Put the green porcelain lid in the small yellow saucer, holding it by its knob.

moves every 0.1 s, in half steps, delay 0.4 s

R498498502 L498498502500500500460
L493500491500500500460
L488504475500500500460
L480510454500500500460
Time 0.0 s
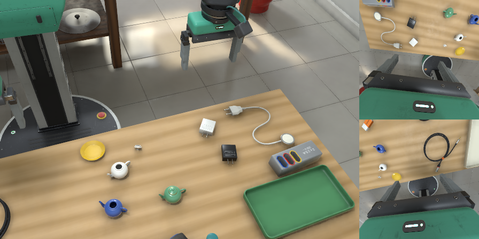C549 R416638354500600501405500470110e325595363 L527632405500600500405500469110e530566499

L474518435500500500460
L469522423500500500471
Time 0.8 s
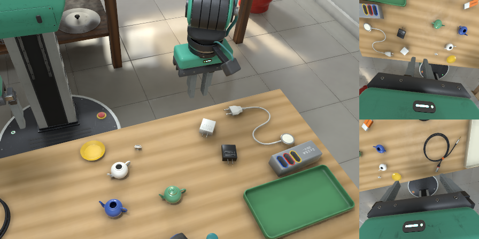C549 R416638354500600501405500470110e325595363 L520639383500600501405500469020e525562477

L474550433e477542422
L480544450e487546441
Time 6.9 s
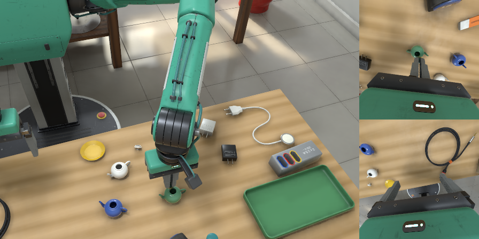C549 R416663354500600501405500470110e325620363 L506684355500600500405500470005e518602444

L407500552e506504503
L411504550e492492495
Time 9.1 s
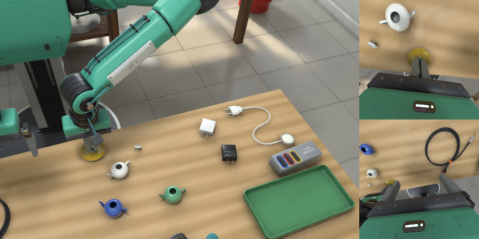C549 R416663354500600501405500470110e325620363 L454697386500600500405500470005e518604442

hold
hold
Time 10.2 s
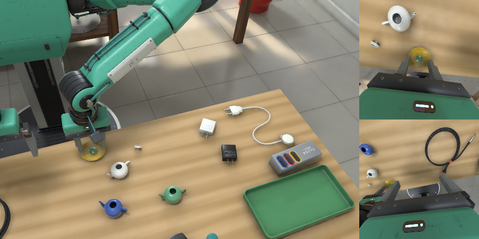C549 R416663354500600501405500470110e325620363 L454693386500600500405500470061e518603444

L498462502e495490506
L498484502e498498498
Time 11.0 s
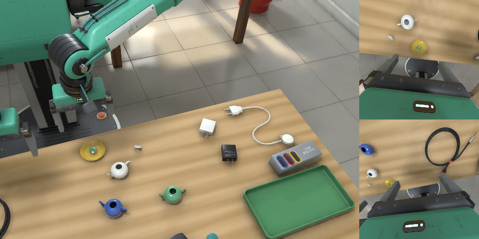C549 R416663354500600501405500470110e325620363 L454670386500600500405500469110e518594451

hold
hold
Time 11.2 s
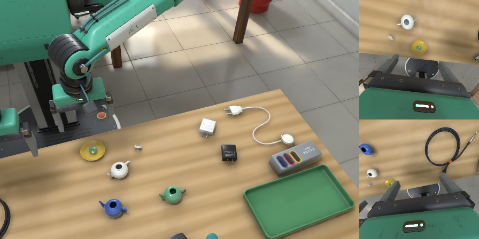C549 R416663354500600501405500470110e325620363 L454670386500600500405500469110e518594451

hold
hold
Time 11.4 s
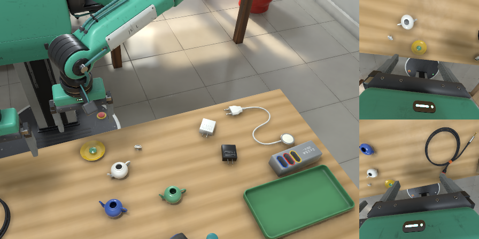C549 R416663354500600501405500470110e325620363 L454670386500600500405500469110e518594451

hold
hold
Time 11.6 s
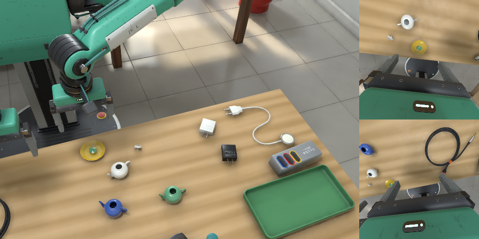C549 R416663354500600501405500470110e325620363 L454670386500600500405500469110e518594451

hold
hold
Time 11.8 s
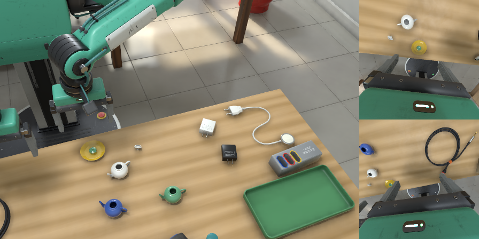C549 R416663354500600501405500470110e325620363 L454670386500600500405500469110e518594451

done
